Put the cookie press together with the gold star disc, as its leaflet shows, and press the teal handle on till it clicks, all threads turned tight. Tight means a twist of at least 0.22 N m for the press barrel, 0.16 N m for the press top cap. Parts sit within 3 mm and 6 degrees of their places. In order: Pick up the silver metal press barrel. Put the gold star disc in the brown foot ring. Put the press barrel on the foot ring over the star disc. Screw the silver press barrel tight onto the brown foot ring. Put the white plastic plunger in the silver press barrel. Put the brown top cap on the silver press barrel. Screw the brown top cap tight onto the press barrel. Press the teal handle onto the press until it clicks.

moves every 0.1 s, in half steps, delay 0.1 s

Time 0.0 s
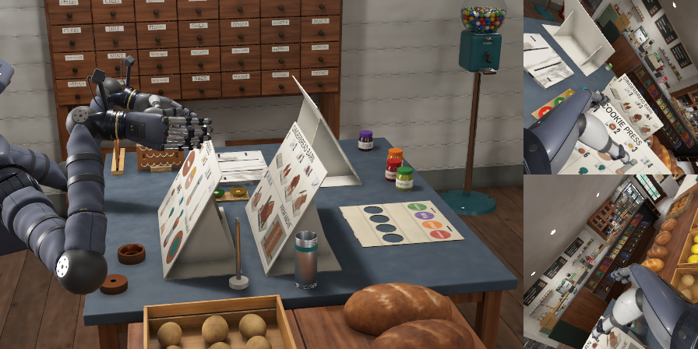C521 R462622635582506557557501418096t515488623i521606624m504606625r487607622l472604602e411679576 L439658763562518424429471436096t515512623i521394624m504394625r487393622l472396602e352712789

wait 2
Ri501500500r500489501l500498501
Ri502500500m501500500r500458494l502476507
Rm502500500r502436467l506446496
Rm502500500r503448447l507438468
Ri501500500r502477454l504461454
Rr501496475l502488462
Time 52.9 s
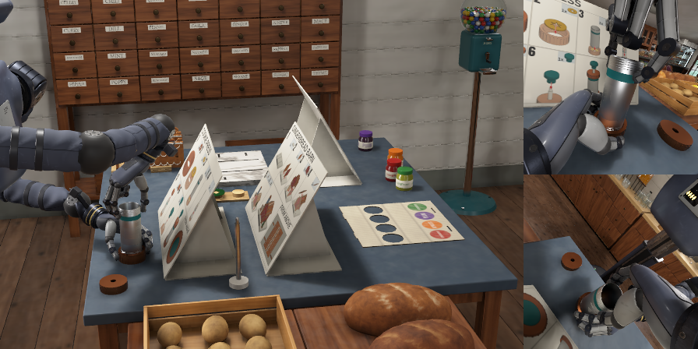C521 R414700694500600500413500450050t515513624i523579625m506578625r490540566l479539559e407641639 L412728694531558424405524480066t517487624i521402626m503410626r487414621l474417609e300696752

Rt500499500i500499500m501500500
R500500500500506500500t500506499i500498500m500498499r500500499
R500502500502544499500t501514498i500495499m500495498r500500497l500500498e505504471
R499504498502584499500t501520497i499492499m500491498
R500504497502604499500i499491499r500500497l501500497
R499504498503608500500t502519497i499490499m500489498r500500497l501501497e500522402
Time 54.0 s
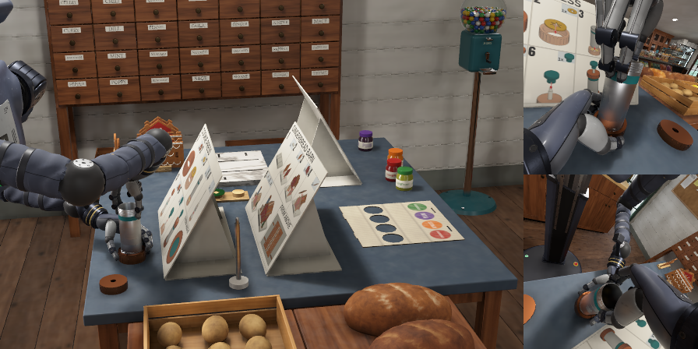C521 R413700694501600499428501570047t515515624i524577625m506577625r490540560l479539554e406647607 L412728694531558424405525480066t516487624i521402626m503410626r487414621l474417609e300696752

R500504500503592500500
R499504498503586500500
R499502498502582499500m500491498r499501499l500501499e490488467
R497504500502578499500
R498504501502580499500
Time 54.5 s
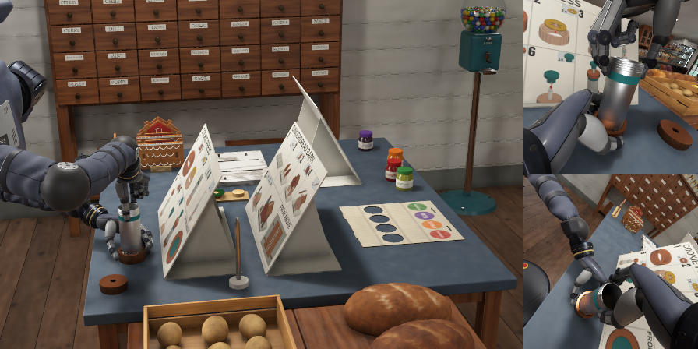C521 R413700694500600499511501599047t516515624i524577625m506577625r490541557l479541552e402643592 L412728694531558424405525480066t516487624i521402626m503410626r487414621l474416609e300696752

R500502500502584499500r500501499l500501499
R500502500502590499500
R501502502502598499500
R500502503502606499500
R500502503500608497500e507550591
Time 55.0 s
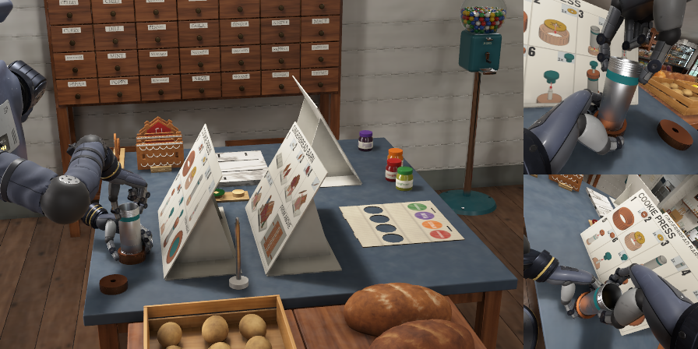C521 R413701694499600500580500560047t516515624i524577625m506577625r490542556l478542551e402655601 L412728694531558424405525480066t516487624i521402626m503410626r487414621l474416609e300696752

R501502502499608498500
R501502502499608498500e503530604
R500502500499596498500e507502593
R500502500498558497500
hold
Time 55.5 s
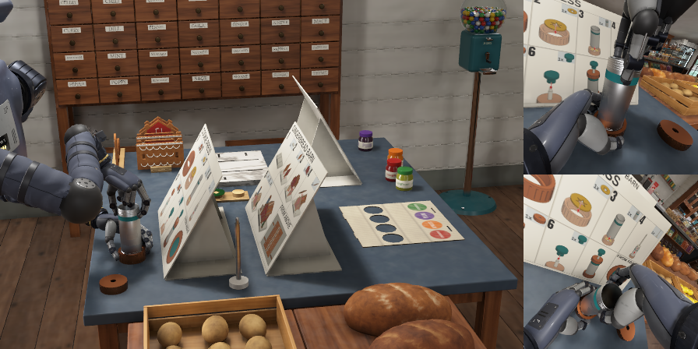C521 R413701695500600501597500474047t516515624i524577625m506577625r490542556l478542551e403660622 L412728694531557424405525480066t516487624i521402626m503410626r487414621l474417609e300696752

hold
hold
R500498500t501513498i499493499m500493498e504492502
R500496500t500504500i500498500m500498500e504488502
Rt500499500i500501500m500501500e503492500
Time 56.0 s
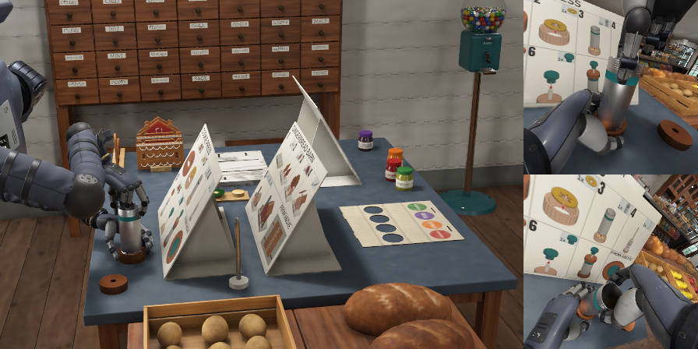C521 R413701694500600500596500470047t516515624i524577625m506577625r490542556l478542551e403660623 L412728694531558424405525480066t516487624i521402626m503410626r487414621l474417609e300696752

R502496499500502500500t500498500i500502500m500502500
Rt500497500i500503500m500503500
R500498500500492500500t500496500i500504500m500505500
R498500501500456500500t500494500i500507500m500507500r500498503l500499501
R500500500500416500500i500505500r500498506l501498505e510460421
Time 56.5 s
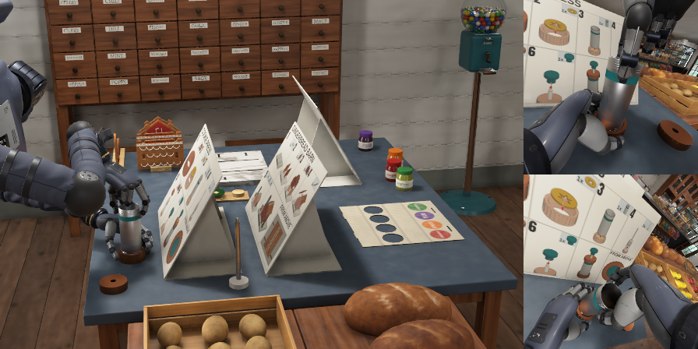C521 R413700694500600500596500472055t516512624i524581625m506581625r490542556l478542551e404659623 L412728694531558424405525480066t516487624i521402626m503410626r487414621l474417609e300696752

R500500497500396500500r500499505l500498504
R499500496498392501500r500500503l501498506e497452398
R499500498498390501500r500501504
R498500501501392502500t499500500l501499504e489452420
R500500500501400502500
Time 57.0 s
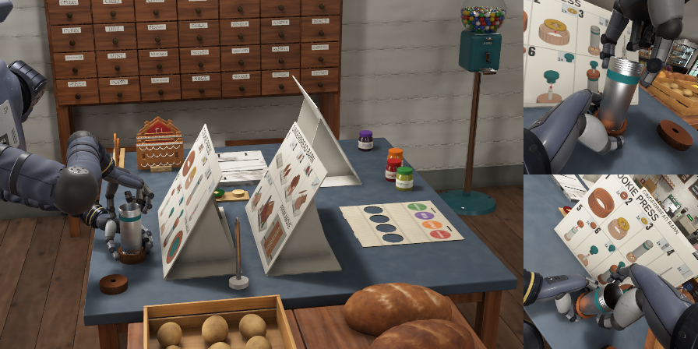C521 R413700694500600498577501564065t516507624i524586625m506586625r490541563l479539558e404645597 L412728694531558424405524480066t516487624i521402626m503410626r487414621l474416609e300696752

R499500498501410502500r500500502e500432467
R502498499501418502500
R503498500501426502500r500499501
R503498500501430502500
R503498500501428502500e503524513
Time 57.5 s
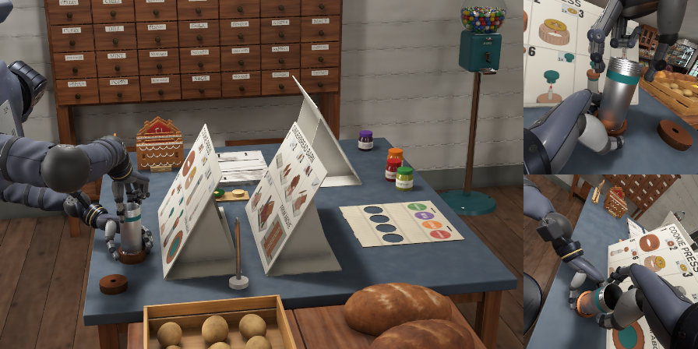C521 R413700694501600498516502599064t515507624i524586625m506586625r490541566l479539559e404633594 L412728694531558424405524480066t516487624i521402626m503410626r487414621l474416609e300696752

R501498502501422502500e500564520
R500500503501418502500e501572534
R501500502501410502500
R501500502500400500500
R501500502500392500500
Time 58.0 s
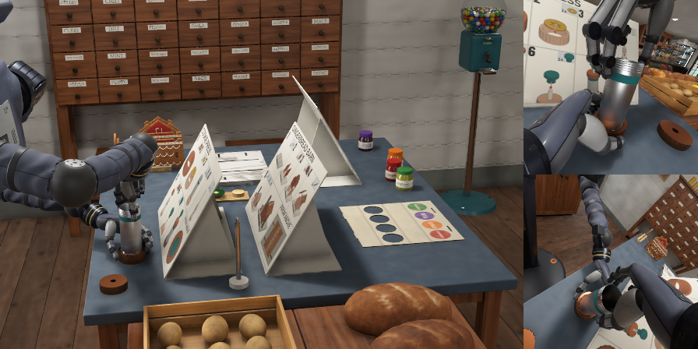C521 R413700694500600500447500585064t515507624i524586625m506586625r490540566l479539559e405644601 L412728694531558424405524480066t516487624i521402626m503410626r487414621l474416609e300696752

R500500500497390500500e517490606
R500500500497392500500
R501500502497392500500
R503502500497392500500e496478596
R502500499498392497500
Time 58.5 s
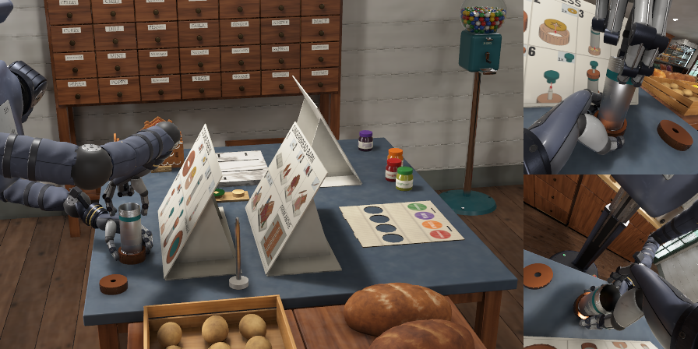C521 R413700694499600501400499502064t515507624i524586625m506586625r490540566l479539559e408644627 L412728694531558424405524480066t516487624i521402626m503410626r487414621l474417609e300696751

R502500499498422497500
R502500499496466498500
hold
R503500498499500498500
Rt500502500i499498500m500498500
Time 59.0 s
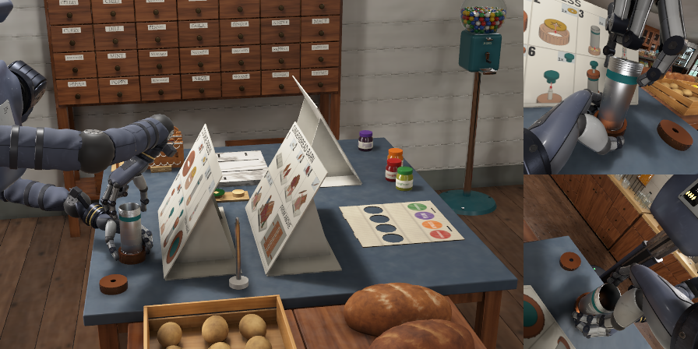C521 R413700694500600500414499450064t515507624i524586625m506586625r490540566l479539559e407641639 L412728694531558424405524480066t516487624i521402626m503410626r487414621l474417609e300696752

R503502500t500506500i499495500m500495500
R504502499
R504502499t500505500i500495500m500495500
R502502499t500504500i500495500m500495500
R500502500t500504500i500495500m500495500
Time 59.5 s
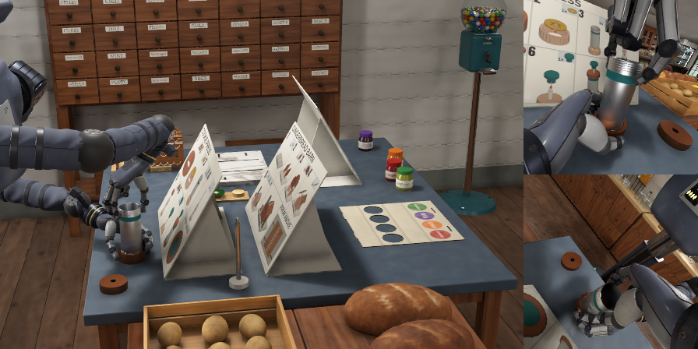C521 R414700694500600499413500450054t515512624i523581625m506582625r490540566l479539559e407641639 L412728694531558424405524480066t516487624i521402626m503410626r487414621l474417609e300696752

Rt500504500i500495500m500495500
Rt500502500i500499500m500499500
Rt501509499i500496499m500496499r500500499l500501499
R500502500502530499500t501517498i499493499m500493498r500500497l500500497e504502479
R499504498502574499500t501519497i499491499m500491498l501500497
R500504497502602499500t502520497i499490499m500490498r500500497l501500497e507520421
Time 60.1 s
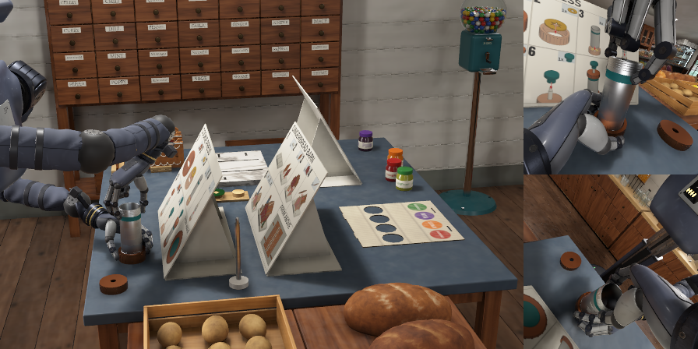C521 R414701694500600500410500457048t515515624i524578625m506578625r490540565l479539558e407641638 L412728694531557424405524480066t517487624i521402626m503410626r487414621l474417609e300696752

R499504498503608500500r500500497l501501497
R497504500503608500500e498518400
R499504498501610502500r500500497l500500498
R500504500501610502500r500500497l500500498e486504394
R500504500502610499500
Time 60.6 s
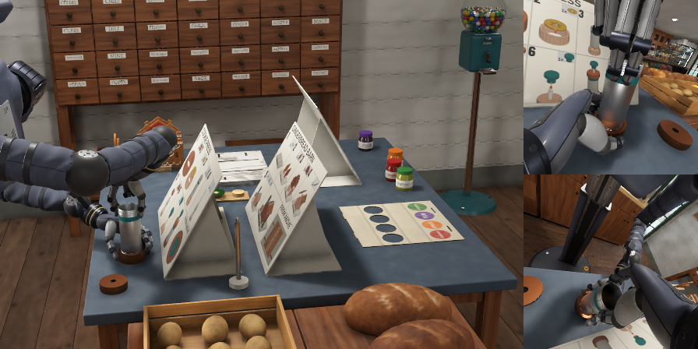C521 R413701694501600499413501549047t514515624i524577625m507577625r490540560l479540554e407645614 L412728694531558424405525480066t516487624i521402626m503410626r487414621l474416609e300696752

R499504498502602499500
R499504498503592500500r500501498l500501499
R500504500503584500500
R500504500502580499500e491480466
R499504498502578499500t503520497r499501499l500501499
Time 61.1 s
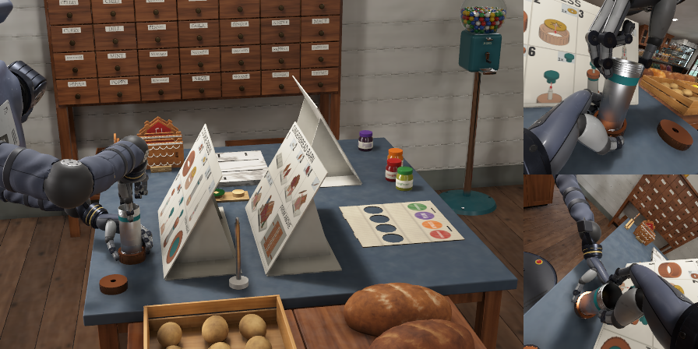C521 R413701694500600499490501600047t514515624i524577625m507577625r491541557l479541552e403640594 L412728694531558424405525480066t516487624i521402626m503410626r487414621l474416609e300696752

R499504498500576500500
R500504500500580500500
R500504500502586499500t503519497r500502499
R500502500502594499500
R500502500502604499500
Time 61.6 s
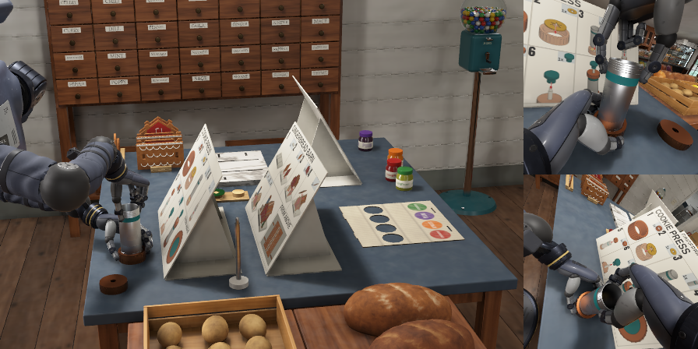C521 R413701694500600499553501585047t515516624i524577625m507577625r490542556l478541551e403644593 L412728694531558424405525480066t516487624i521402626m503410626r487414621l474416609e300697752

R501502502500608497500
R500502503500610497500
R501502502500610497500e500548604
R500502500499608498500e495536605
R500502500499578498500e499514577
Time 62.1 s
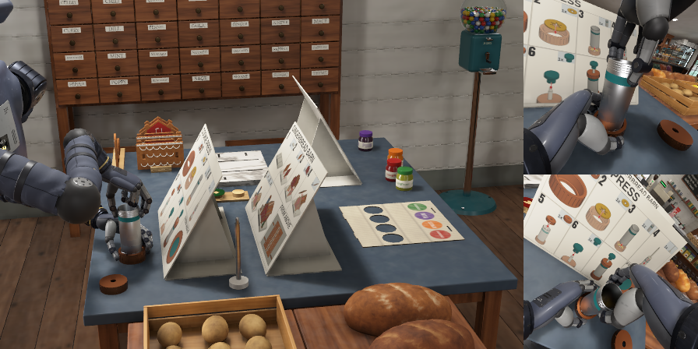C521 R413701694499600501600501495047t515515624i524577625m507577626r490543556l478542551e403660619 L412728694531558424405525480066t516487624i521402626m503410626r487414621l474417609e300696752

R500502500498536497500
hold
hold
R500500500t502518497m499491498
R500496500t501508499i499496499m500496499
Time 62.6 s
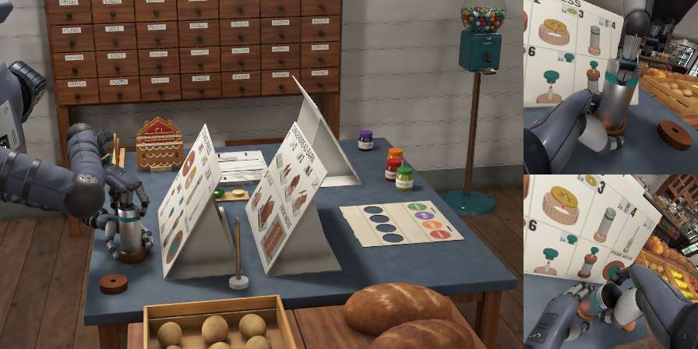C521 R413701694500600500595500470047t515515624i524577625m507577626r490543556l478542551e403660623 L412728694531558424405525480066t516487624i521402626m503410626r487414621l474417609e300697752

Rt500499500i500501500m500501500
R502498499500500500500t500498500i500502500m500502500
Rt500497500i500503500m500503500
R500498500500494500500t500496500i500504500m500504500
R500498500500456500500t500494500i500507500m500507500r500499502l500499502e509472460
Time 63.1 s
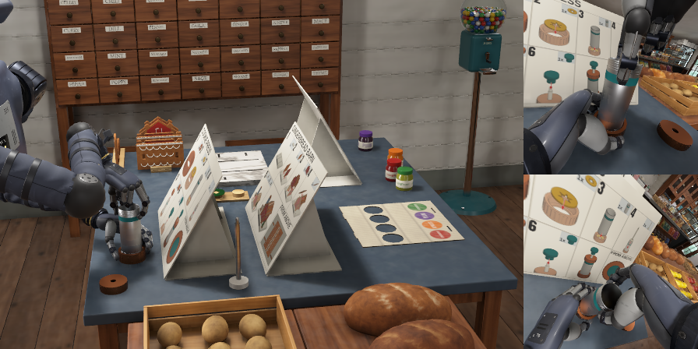C521 R413701694500600500596500470053t515513624i524580625m506580626r490543556l478542551e403660623 L412728694531558424405525480066t516487624i521402626m503410626r487414621l474417609e300697752

R499500498500416500500r500498506l501498505
R499500496500396500500i500503500r500498504l500499504
R499500498498392501500r500497504e498452400
R500500500498390501500r500498504l500500502
R498500501500392500500e490448419
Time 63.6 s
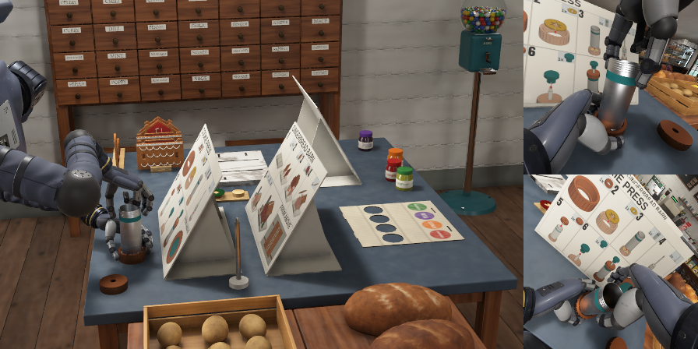C521 R413701694500600499588501548064t515507624i524586626m506587626r490540561l478540555e404648601 L412728694531558424405524480066t516487624i521402626m503410626r487414621l474416609e300696752

R499500498501400502500
R499498498501410502500r500500502l500500502e500432467
R502498499501418502500
R504498502501424502500r500501501
R504500502501430502500r500501501l501500501
